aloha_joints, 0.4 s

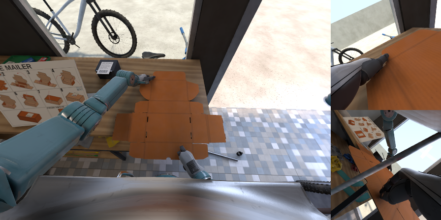R joints -8 38 -66 118 -70 -46 78, 264 -67 3, 52 14 -84, 72 46 52, 0, tips 15 42 124, 21 50 125, 4 50 124. L joints 52 7 -38 41 35 -40 21, 656 122 8, 0 -30 -96, -100 0 0, 0, tips 65 -96 80, 23 -81 105, 5 -84 111. Torso joints 351. Base. Head 1 57. Camera 123 2 594, 54 1 -84, 2 -100 0
[0.915, 0.127, -0.655, 0.707, 0.617, -0.702, 0.372, 0.00, 0.065, -0.096, 0.080, 0.023, -0.081, 0.105, 0.005, -0.084, 0.111, -0.139, 0.666, -1.154, 2.059, -1.227, -0.797, 1.357, 0.00, 0.015, 0.042, 0.124, 0.021, 0.050, 0.125, 0.004, 0.050, 0.124, 0.351, 0.000, 0.000, 0.000, 0.025, 1.001]

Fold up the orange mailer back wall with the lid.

[0.832, 0.189, -0.658, 0.943, 0.538, -0.806, 0.493, 0.00, 0.065, -0.096, 0.080, 0.023, -0.081, 0.105, 0.005, -0.084, 0.111, -0.154, 0.597, -1.143, 2.014, -1.427, -0.847, 1.485, 0.00, 0.015, 0.044, 0.123, 0.021, 0.049, 0.125, 0.004, 0.049, 0.125, 0.351, 0.000, 0.000, 0.000, 0.025, 1.001]
